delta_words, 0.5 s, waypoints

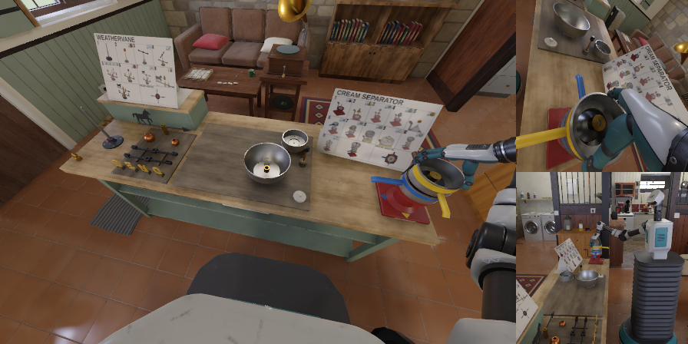R 591 475 340, 4 100 -6, -62 7 78, 96, tips 15 -23 117, 20 116 117, 4 116 121, -12 111 120, -28 108 100. Base. Camera 677, -1 80 60, 100 1 0

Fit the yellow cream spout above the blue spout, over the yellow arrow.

R left 1 down 1 tipaway 0t496516505i499491504m501487502r502494502l500500500 B500500500
